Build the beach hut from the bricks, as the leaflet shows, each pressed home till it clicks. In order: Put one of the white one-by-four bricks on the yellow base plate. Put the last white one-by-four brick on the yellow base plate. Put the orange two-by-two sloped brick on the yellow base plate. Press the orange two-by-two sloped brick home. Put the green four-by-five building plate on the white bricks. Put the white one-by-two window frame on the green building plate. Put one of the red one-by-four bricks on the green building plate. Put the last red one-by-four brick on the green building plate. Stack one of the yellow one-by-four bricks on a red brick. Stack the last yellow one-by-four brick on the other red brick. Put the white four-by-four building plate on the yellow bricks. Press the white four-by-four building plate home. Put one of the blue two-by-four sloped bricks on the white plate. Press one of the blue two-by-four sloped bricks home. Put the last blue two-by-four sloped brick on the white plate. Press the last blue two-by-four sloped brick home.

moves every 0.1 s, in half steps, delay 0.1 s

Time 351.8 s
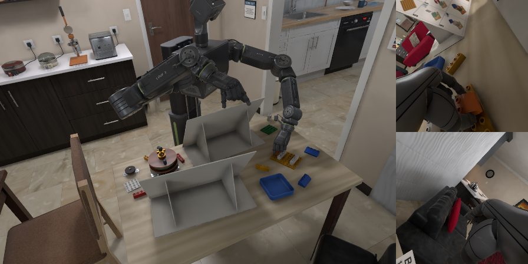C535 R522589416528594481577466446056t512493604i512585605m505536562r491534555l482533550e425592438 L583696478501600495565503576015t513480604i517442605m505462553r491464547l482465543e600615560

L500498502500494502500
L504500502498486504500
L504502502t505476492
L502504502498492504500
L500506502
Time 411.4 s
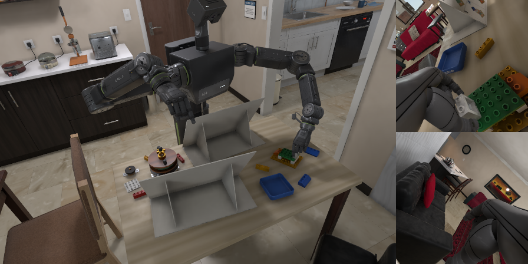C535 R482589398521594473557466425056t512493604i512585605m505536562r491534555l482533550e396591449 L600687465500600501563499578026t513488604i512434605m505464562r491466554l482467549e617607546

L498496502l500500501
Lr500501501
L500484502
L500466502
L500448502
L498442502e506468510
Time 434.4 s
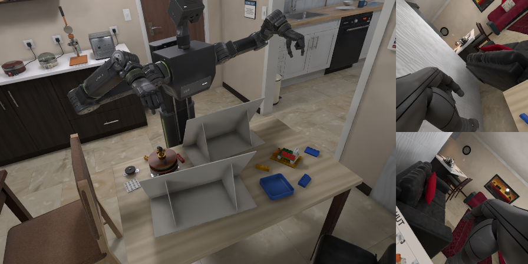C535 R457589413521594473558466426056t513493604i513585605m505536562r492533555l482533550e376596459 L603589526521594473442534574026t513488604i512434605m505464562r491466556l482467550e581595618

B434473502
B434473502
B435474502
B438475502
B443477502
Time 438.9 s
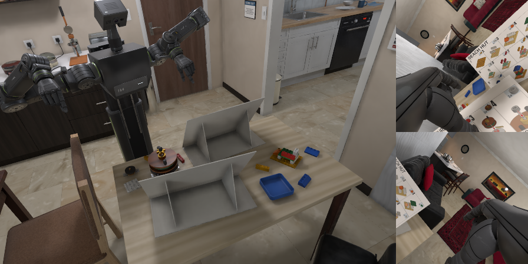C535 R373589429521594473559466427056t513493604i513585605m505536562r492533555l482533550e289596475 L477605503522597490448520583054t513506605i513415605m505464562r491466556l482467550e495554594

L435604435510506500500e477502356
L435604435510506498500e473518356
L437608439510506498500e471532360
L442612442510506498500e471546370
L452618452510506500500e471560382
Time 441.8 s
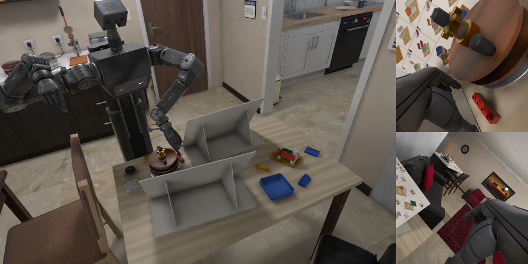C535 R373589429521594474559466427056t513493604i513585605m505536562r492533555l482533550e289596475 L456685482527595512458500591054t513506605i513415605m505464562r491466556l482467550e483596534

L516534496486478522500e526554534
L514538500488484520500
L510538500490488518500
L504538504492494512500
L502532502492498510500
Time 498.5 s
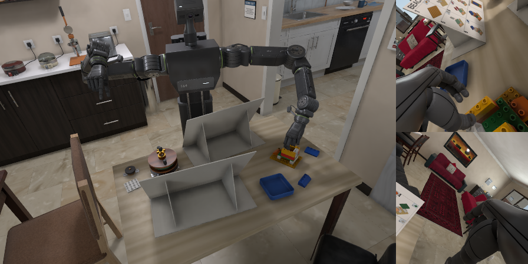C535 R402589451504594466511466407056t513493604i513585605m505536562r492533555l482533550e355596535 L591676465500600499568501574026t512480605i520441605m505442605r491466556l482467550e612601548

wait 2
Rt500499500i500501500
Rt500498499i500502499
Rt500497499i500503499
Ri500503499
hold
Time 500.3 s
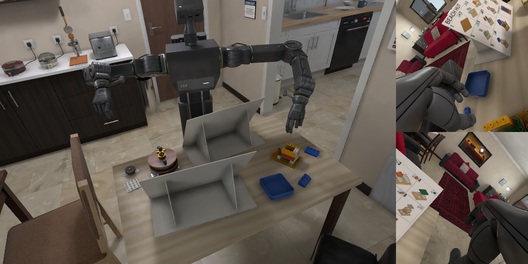C535 R402615448505597475522475406025t513514591i513566592m505536562r492533555l482533550e355601540 L590651467496599490548511587026t512480605i520441605m505442605r491466556l482468550e613598562

R500632486512484504500i500495500e500500500 L490368514486464506500e492504546
R500632486512484504500t500503500i500495500e502500484 L490370514486464506500e492506536
R500632486512484504500t499500500i500499500 L490370514486464506500e494506524
R500632484512484504500t500502499i501494498m500500499r500500499l500500499 L490370516486462504500e498500516
R498632484512484506500t500501500i500498500m500500501r499500500l500499500 L490370516486462502500e500496504
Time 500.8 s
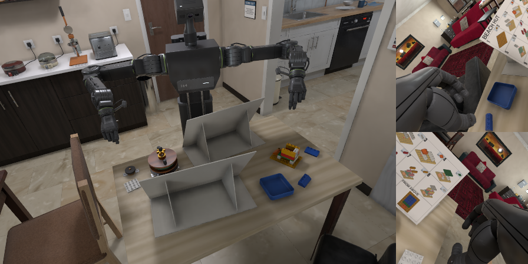C535 R402644445505599485534485407016t513519591i514558591m505536562r492533555l482533550e355601538 L588623470497598479522522595026t512480605i520441605m505442605r491466556l482468550e611598572

R498632484510484506500 L490372516486464502500e500494490
R500632484510484506500t501507499i501495499m500500499r500501499l501500499 L490376514486466502500
R500632484510484506500t500501500i500499500m500501500r500500501l501500500 L490384514486468502500
R500626486510484506500t501501500i500501500e525512420 L492406512490474502500e504486480
R500618486510484506500m500500501r500500501l500500501e529522426 L494432510492480502500e506484476
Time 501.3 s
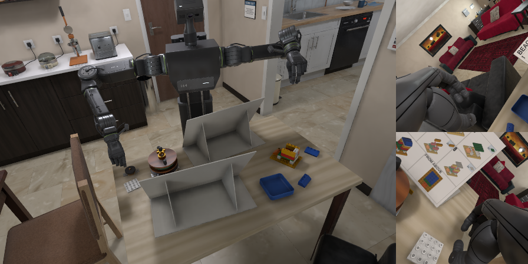C535 R402673441503600495546494411009t514523590i515553591m505537562r492534555l482533549e357597524 L586596472502595468496532595026t512480605i520441605m505442605r491466556l482468550e612597570

R500594490508488504500e528530444 L496462506e504490482
R502568492506492504500e522524456 Le502494490
R500538496502496502500 L500494502
hold
hold
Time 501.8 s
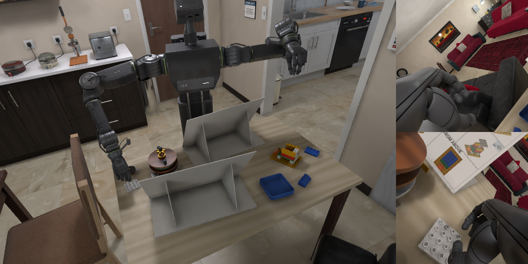C535 R402690439500600500552500415012t515522590i515556591m505536562r492534556l482533550e362602512 L586590473504594466489534593026t512480605i520441605m505442605r491466556l482468550e612595567

hold
R504512502
R506528502
R508546502
R506552502
R506548502
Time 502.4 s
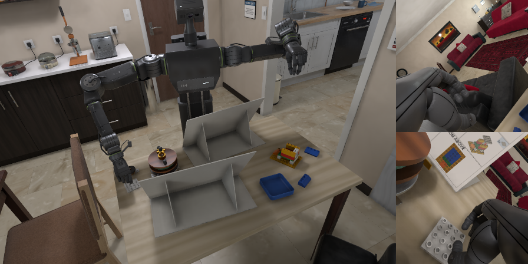C535 R403695439500600500552500415012t515522590i515556591m505536562r492534556l482533550e364605509 L586590473503594466489534593026t512480605i520441605m505442605r491466556l482468550e612595567

R502538502
R500522502
R500510502
hold
Rt500502501i500498501
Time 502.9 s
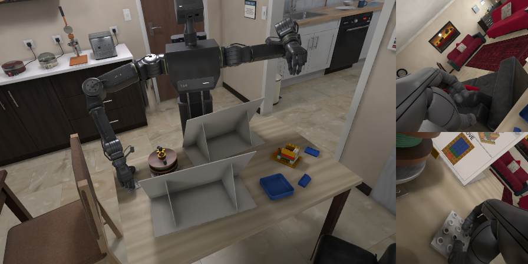C535 R404701439500600500552500415011t515523590i515556591m505536562r492534556l482533550e366607507 L586590473503594466489534593026t512480605i520441605m505442605r491466556l482468550e612595567

Rt500504501i500496501
hold
Rt500499500i501495500
Rt500500499i500499499
Rt500503499i500497498m500500499r500500499l500500499
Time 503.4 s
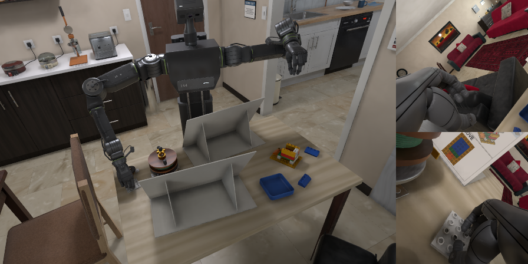C535 R404701439500600500552500415009t514523590i515552592m505536562r492534556l482533550e366607507 L586590473503594466489534593026t512480605i520441605m505442605r491466556l482468550e612595567

Rt500505499i500497498m500500497r500500497l500500498
Rl501500498
Ri501496499m500500497l501500498
Rm500500497r500500498l501501498
Rr500500498l500500498
Rm500500497r500500498l500500498
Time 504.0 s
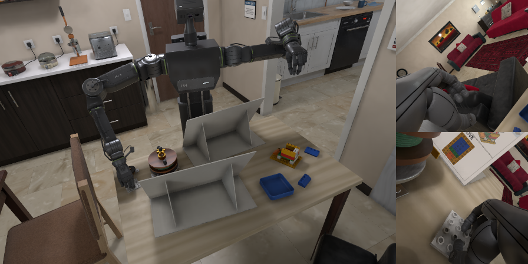C535 R404701439500600500552500415008t515524590i515552591m505536558r492534552l483533547e366607507 L586590473503594466489534593026t512480605i520441605m505442605r491466556l482468550e612595567

hold
R500502502m500500498r500501498l500501498
hold
R500500502
R500498502
R500494502m500501499r500501499
R498486502
R500468504t501505498i501496498
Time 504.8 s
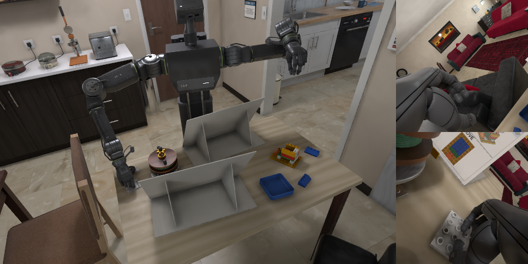C535 R404701439500600500552500415007t514525590i515552592m505537555r492535549l482534544e366607507 L586590473503594466489534593026t512480605i520441605m505442605r491466556l482468550e612595567

R500448504
R500420502500502500500
R502396502
R514380498500506500500
R530380494500506500500
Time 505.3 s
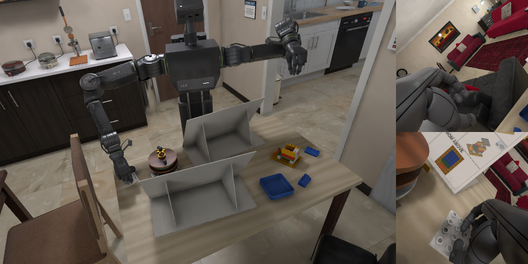C535 R404688439500600500552500414007t515525590i516551591m505537554r492535548l482534544e362603513 L586590473503594466489534593026t512480605i520441605m505442605r491466556l482468550e612595567

R560398485500508500500
R588420479502508500500
R612442473
R620452469500506498500
R622458469500506498500e549486418
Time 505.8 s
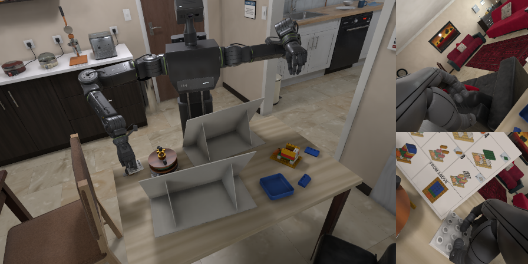C535 R417668436500600500547500412006t515526590i516551591m505537554r492535548l482534544e362599511 L586590473504594466489534593026t512480605i520441605m505442605r491466556l482468550e612595567

R622458471500508498500
R622458471500506500500
R622458471498506500500
R624460473498506500500
R624462477498508500500t500503499e585486425
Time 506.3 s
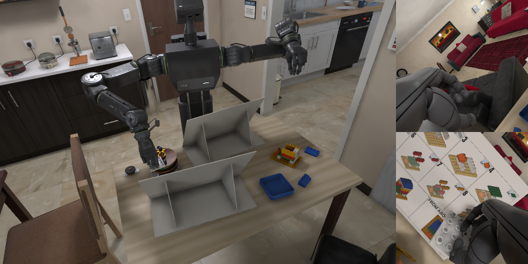C535 R446658428500600501542500409006t515526590i516551591m505537554r492535548l482534544e378596490 L586590473504594466489534593026t512480605i520441605m505442605r491466556l482468550e612594567

R626466487500508500500m500500501e591486429
R628472497500508498500i500497499e593484437
R628478509500506498500t500502499m500500502r500500501l500500501
R628486519498506498500r500500502
R626490529498506500500l500500502
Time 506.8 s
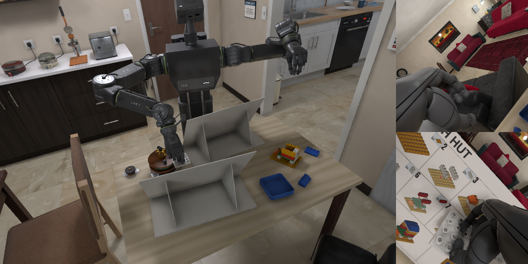C535 R471653425500600501538501407006t515526590i516551591m505537555r492535549l482534544e394593478 L586590473504594466489534593026t512480605i520441605m505442605r491466556l482468550e612595568

R626496535498506500500t500503499m500500501e610502461
R626498539498506500500e614500469 Le502500496
R626498541500506498500e618502475
R624498541500508498500e620506483
R622496541500508498500t500504499i500497499e620506491
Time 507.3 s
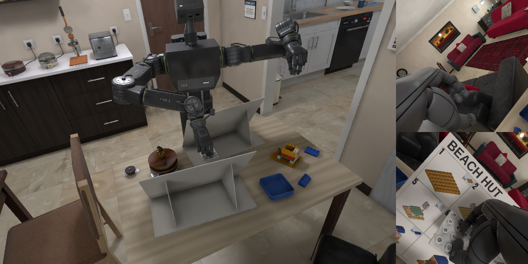C535 R499652431500600500533500406006t515525590i516550591m505537557r492535550l482534546e417594470 L586590473503594466489534593026t512480605i520441605m505442605r491466556l482468550e612595568

R618498539i500496499m500500499r500500499l500500499e618504499
R610498537498506500500t500505498
R588498529i501495498m500500498r500500498l500500498
R564498523
R534500514500502498500
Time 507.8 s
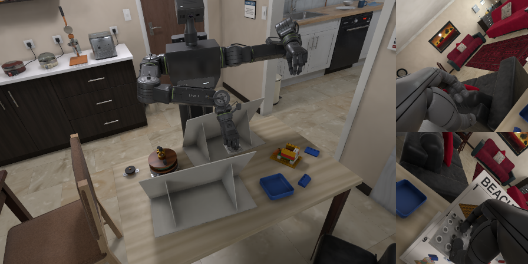C535 R524651439500600501528501404006t515526591i515550592m505537556r492535549l482534545e442595469 L586590473503594466489534593026t512480605i520441605m505442605r491466556l482468550e612595567

Ri501496498
hold
hold
hold
hold
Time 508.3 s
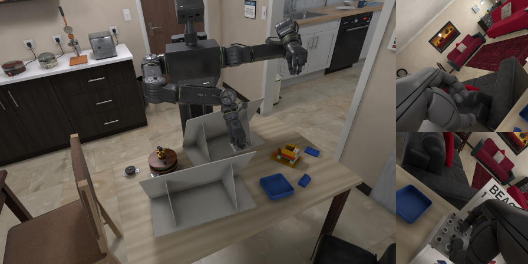C535 R529652440501600501528501404006t515526591i516550592m505537555r492535549l482534544e446595470 L586590473503594466489534593026t512480605i520441605m505442605r491466556l482468550e612595567

hold
hold
R496496500
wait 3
R496500502 B500500501
B502500507
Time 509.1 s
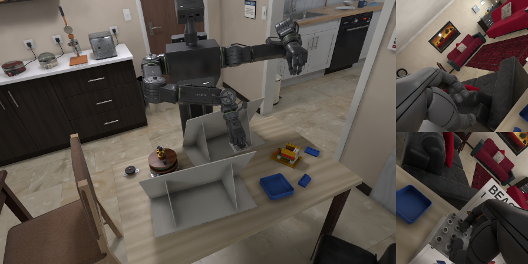C535 R529651440501600501528500404006t515526591i516550592m505537555r492535549l482534544e446595470 L586590473503594466489534593026t512480605i520441605m505442605r491466556l482468550e612595567

B504500520
B507500535
B510500549
R500498502 B512500560
B514500569
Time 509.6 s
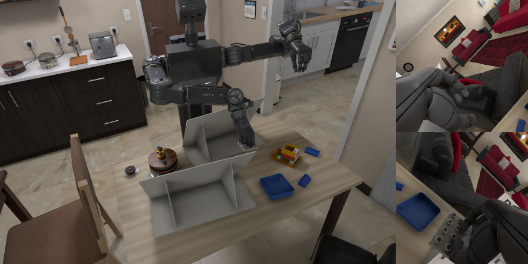C535 R540651442501600501536500407006t515526591i516550592m505537555r492535549l482534544e455595465 L594590480506594467481534592026t512480605i520441605m505442605r491466556l482468550e612595576

B515500575
B516500578
B516501577
B515501574
B513500567
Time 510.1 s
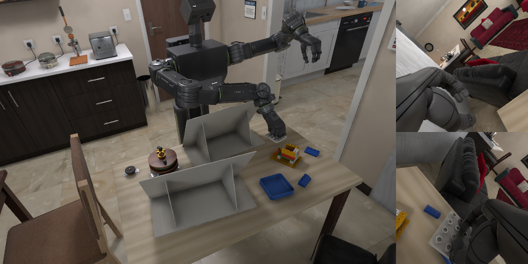C535 R573651454500600501559500419006t515526591i516550592m505537555r492535549l482534544e485595454 L615590505515594469458534584026t512480605i520441605m505442605r491466556l482468550e607595603

B511500558
B509500546
B507500532
B504500517
hold
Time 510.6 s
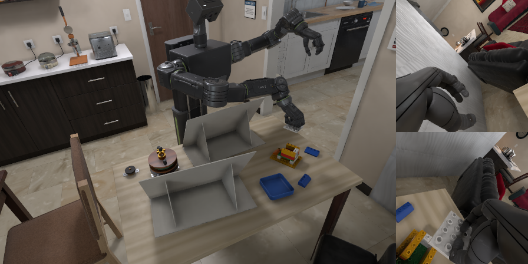C535 R594651468500600501573500432006t515526591i516550592m505537555r492535549l482534544e507595451 L626590526520594473443534574026t512480605i520441605m505442605r491466556l482468550e600595620

hold
hold
hold
hold
R498518500
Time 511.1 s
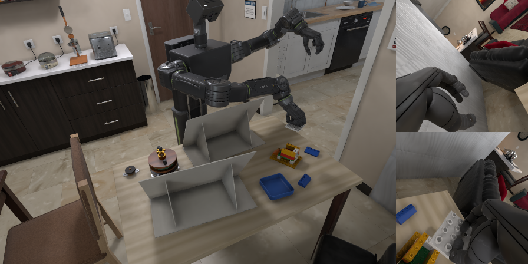C535 R595651469500600501574500433006t515526591i516550592m505537555r492535549l482534544e509595451 L626590527521594473442534574026t512480605i520441605m505442605r491466556l482468550e599595621

R496540498
R494570496
R494590496
R494602496e506558512
R496600498e508554516
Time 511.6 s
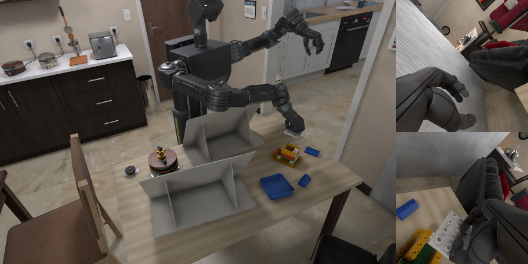C535 R594662468500600501574501433006t515526591i516550592m505537555r492535549l482534544e509601452 L626590527521594473442534574026t512480605i520441605m505442605r491466556l482468550e599595621

R496584498498502498500i500495498e508542516
R496560500e506534514
R496534500
Rt500504498i501497498
Rt500503499i501497499m500500501r500500501l501500501
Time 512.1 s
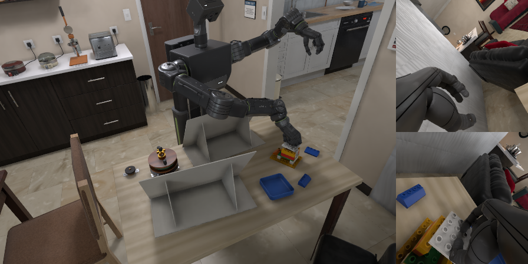C535 R594678468500600500573500432006t515526591i515550592m505537555r492535549l482534544e510610454 L626590527521594473442534574026t512480605i520441605m505442605r491466556l482468550e599595621

Rm500500502
Rr500500502
Rl500500501
R498502502502496498500
R500506504504492494500
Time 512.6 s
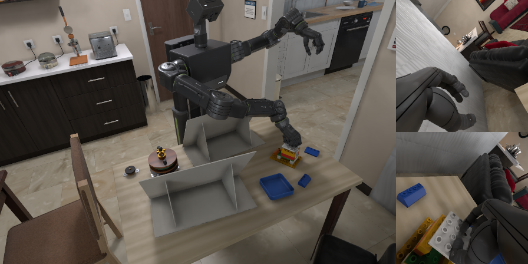C535 R594679468501600500573500432006t515526591i516550592m505537556r492535550l482534545e510611454 L626590527521594473442534574026t512480605i520441605m505442605r491466556l482468550e599595621

R500510504506490492500
R500510504506492492500
R500510504
R498508502
R498508502
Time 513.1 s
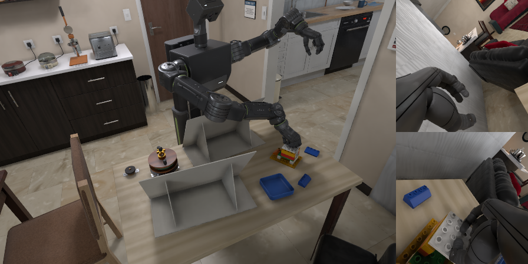C535 R595681469505600504577499436006t515526591i516550592m505537556r492535551l482534546e508613453 L626590527521594473442534574026t512480605i520441605m505442605r491466556l482468550e599594621

R498508500
R498512500
R498518500
R498524500
R496528500t500504499i500497499
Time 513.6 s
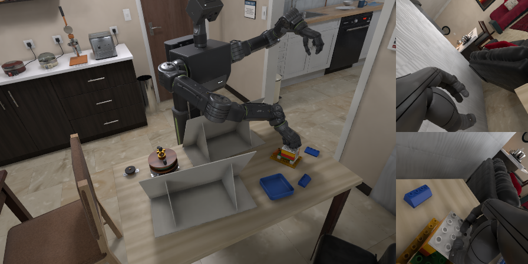C535 R595683469505600504577498436006t515525590i516550591m505537556r492535551l482534546e508614454 L626589527521594473442534574026t512480605i520441605m505442605r491466556l482468550e599594621

R498526500t500505499
Ri500496500m500500499r500500499
R498514500t500506499l500500499
R498506500m500500498r499500498
R498504500
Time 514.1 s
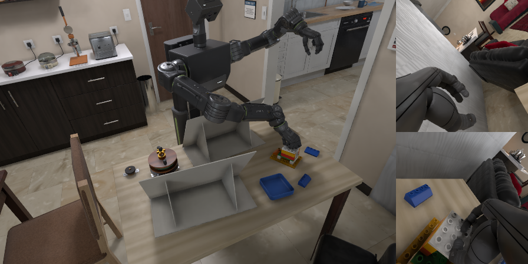C535 R595683469506600503577498436006t515525590i516550590m505537556r492535550l482534545e508615454 L626590527521594473442534574026t512480605i520441605m505442605r491466556l482468550e599594621

Rt500506498l500501499
hold
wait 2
Rt500506498
Rt500504499i500499500m500500502r500500501l500499501
Rt499500499i499504500m500500505r501498503l501499503
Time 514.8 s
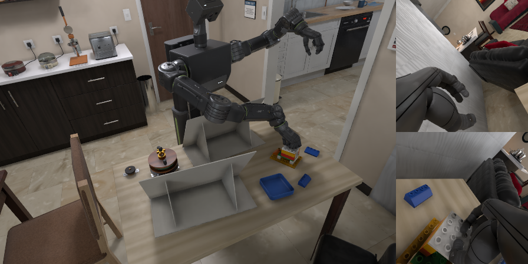C535 R595683469505600504577498436006t515525591i515549591m505537554r491535549l482535544e508614454 L626590527521594473442534574026t512480605i520441605m505442605r491466556l482468550e599594621

Rt499497500i499507501m500499507r501499505l501498505
Ri499508501m500498504r500500504l500499502
Rt499496501i499508502m500499503r500500503l500500501
Rt499496501i499508502m500500502l500500501
Rt499495502i499508503r500500502l501499502
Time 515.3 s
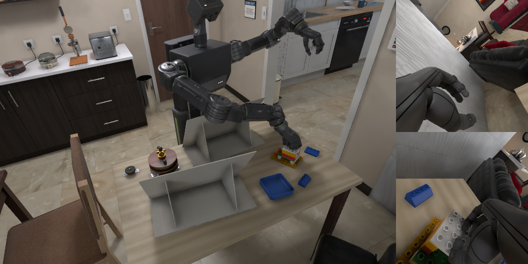C535 R595683469505600504577499436007t515525589i515553590m505536561r492534554l482533548e508614454 L626590527521594473442534574026t512480605i520441605m505442605r491466556l482468550e599594621

R496504498498500500500i498509503m500501501
R496502498492500492500t498495502r500500501l500500501
R496502500486500484500t498494502i498509503
R494502500482502478500i498509503e496508498
R494500502482502476500
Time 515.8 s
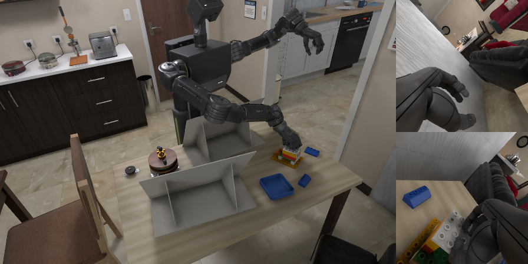C535 R595683469510599499577491436009t515525589i514556591m505537563r492534556l482533550e508615454 L626590527521594473442534574026t512480605i520441605m505442605r491466556l482468550e599594621

R496496500486502482500t498492503i498508502
R496494500494500492500t499493503i500502500
R496494500504500506500t500497501i501494498m500500499
R498492498512498516500t500502500i501491497m500500497r500500498l500500498
R498490498518498522500l501500498
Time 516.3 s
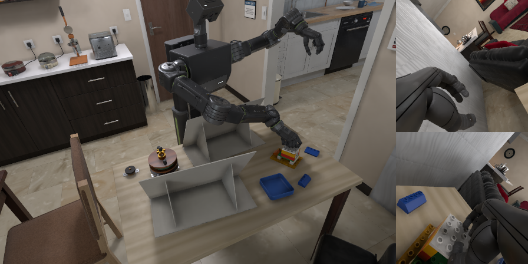C535 R595682469515599495576485436014t514521590i514558591m505537561r492534555l482533549e507615453 L626590527521594473442534574026t512480605i520441605m505442605r491466556l482468550e599595621

R500486498518498522500i501496499m500500497r500500497
R500478498514492520500t500503499i500497499m500500497l501501498
R498474494508486516500t500498501i499502501m500500503r500500502l500500502
R498480492506476518500r500500502l500500502
R496488488506470520500l500499502
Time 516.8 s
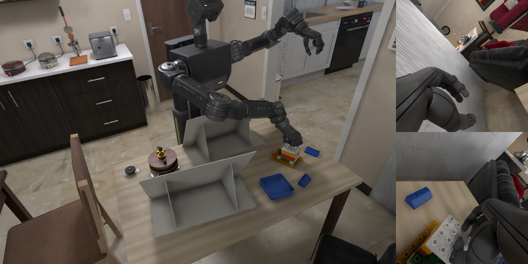C535 R595678468502600504580501440009t514524590i515555591m506536560r492534554l482533548e508611453 L626590527521594473442534574026t512480605i520441605m505442605r491466556l482468550e599595621

R498496488506464522500i500501500r500500501l500500501e508482504
R498498486506464522500
R498502488504468520500
R498506492504474516500
R496506496504482510500
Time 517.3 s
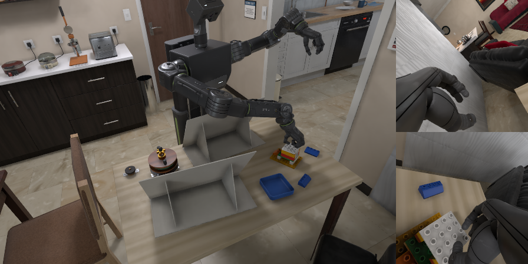C535 R594678466484599507591517462012t514522591i514556591m505537562r492534555l482533550e509608453 L626590527521594473442534574026t512480605i520441605m505442605r491466556l482468550e599595621

hold
hold
hold
hold
R496502498
R494506494498500500500
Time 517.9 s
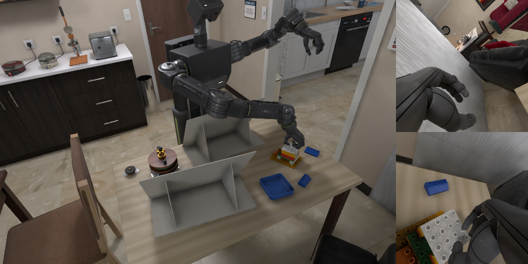C535 R594679465481598508592521467012t514522591i514556591m505537562r492534555l482533550e510609454 L626590527521594473442534574026t512480605i520441605m505442605r491466556l482468550e599595621

R494512494
R496516496
R498520500
R498524500
R496526502e500528508
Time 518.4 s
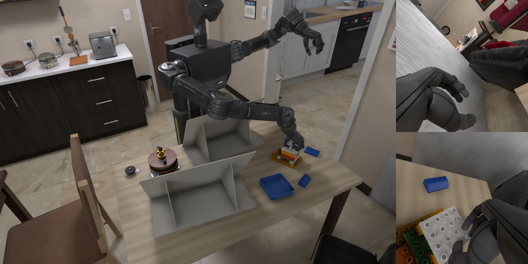C535 R594681464481598507592520467012t514522591i515555590m505537562r492534555l482533550e510610454 L626590527521594473442534574026t512480605i520441605m505442605r491466556l482468550e599595621

R494528502e498532508
Ri499504505
R494516502
R492500504i498506507
R492480504i498507507
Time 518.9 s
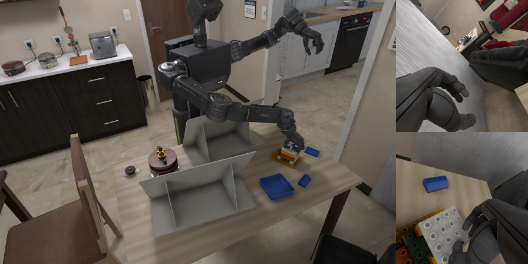C535 R594683464482598507592519467011t514522591i515553587m506537562r492534555l482533550e509613455 L626590527521594473442534574026t512480605i520441605m505442605r491466556l482468550e599594621

R492460502i498507507
R496446500i499506504
R496454502i500500499
R496472502i501497498
Ri501497498
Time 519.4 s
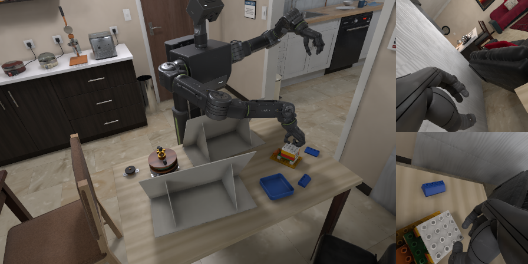C535 R594675465481598507592520467014t514522591i514559594m505537562r492534555l482533550e508609452 L626590527521594473442534574026t512480605i520441605m505442605r491466556l482468550e599595621

Ri500498499
Ri500499499
R496500502
R492506512498500492500
R488512522494500484500
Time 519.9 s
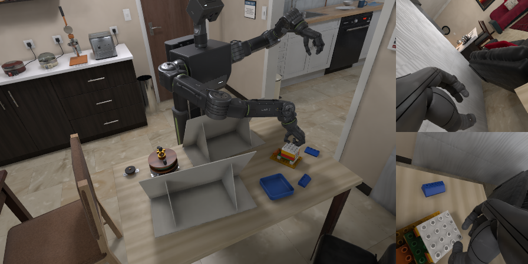C535 R594674465481598507592520467013t514522591i514557592m505537562r492534555l482533550e508609452 L626590527521594473442534574026t512480605i520441605m505442605r491466556l482468550e599595621

R482518534492500476500
R480522540492500474500
R482522536494500476500e484518490
R488520528496500482500
R492514516
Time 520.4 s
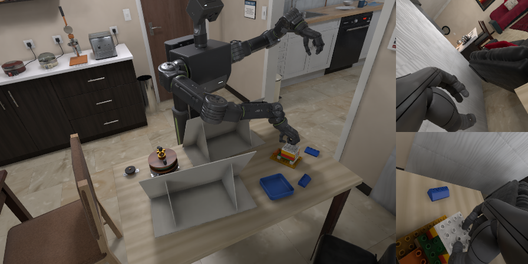C535 R591679471497600501594503466013t514522591i514557592m506537562r492534555l482533550e504612449 L626590527521594473442534574026t512480605i520441605m505442605r491466556l482468550e599595621

R494506508498500496500
hold
R498498500
hold
R498500500
R498502500
